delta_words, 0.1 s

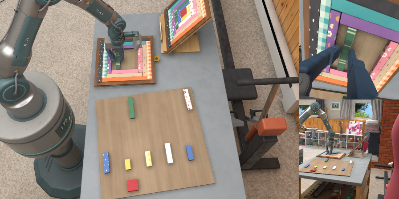R -189 1134 867, -3 100 0, 100 3 3, 25. Base. Camera 1163, -3 88 48, 100 4 0

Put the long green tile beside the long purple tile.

R left 15 up 1 tipleft 1
